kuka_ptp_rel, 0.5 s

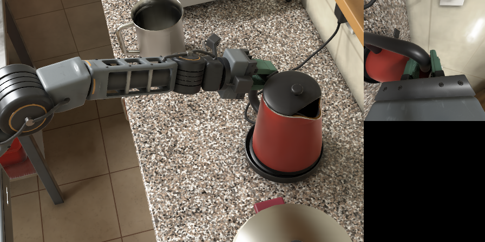R joints -15 52 65 -110 13 15, 802 154 194, 93 3 -38, 37 19 91, 27. Torso joints 540. Camera 509 -594 1121, 8 59 -80, 97 -23 -8

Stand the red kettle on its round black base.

PTP_REL {A1 0.26, A2 0.40, A3 -0.70, A4 3.10, A5 -1.20, A6 -1.94}
GRIP(43.2)
